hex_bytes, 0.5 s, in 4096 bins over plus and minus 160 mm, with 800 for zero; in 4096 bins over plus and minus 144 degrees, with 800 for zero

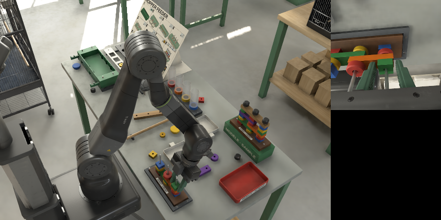R 55 1064 666, -29 94 -18, 53 0 -85, 36. Base. Camera 1143, 1 71 70, 100 -1 0

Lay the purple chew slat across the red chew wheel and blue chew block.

85E7E6682800800800ABB800800800
